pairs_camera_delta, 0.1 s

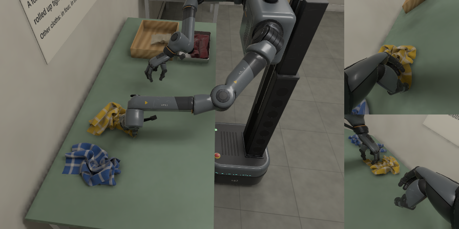R -83 -187 1315, -11 79 60, -95 9 -29, 34, tips 17 22 123, 26 72 125, 6 72 125, -13 40 67. L -193 76 1218, -3 67 74, 51 65 -57, 32, tips 17 -22 124, 26 -71 124, 6 -71 125, -13 -40 67. Base. Camera 963, 1 -68 -73

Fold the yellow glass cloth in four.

R: position x=-1 y=+0 z=+0 grip=+1 thumb thumb_x=+0 thumb_y=-1 thumb_z=+0 index index_x=+0 index_y=+0 index_z=+0 middle middle_x=+0 middle_y=+0 middle_z=+0 ring ring_x=+0 ring_y=+0 ring_z=+0 | L: position x=-1 y=-1 z=+4 rotation rx=+0.2 ry=+0.0 rz=+0.1 grip=-8 thumb thumb_x=+0 thumb_y=-4 thumb_z=+0 index index_x=+0 index_y=+4 index_z=+0 middle middle_x=+0 middle_y=+5 middle_z=+0 ring ring_x=+0 ring_y=+0 ring_z=+0 | base forward=+0 left=+0 turn_left=+0.0
